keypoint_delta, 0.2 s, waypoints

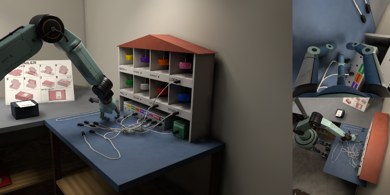R -183 430 1311, 6 75 65, 71 -49 51, 31, tips 0 -22 146, 21 12 146, -21 12 147. Base. Camera 454, 0 24 97, 100 -1 0

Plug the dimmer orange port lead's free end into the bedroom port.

R500492498506495507500499500t500504499i494496497m507495497 B500500500
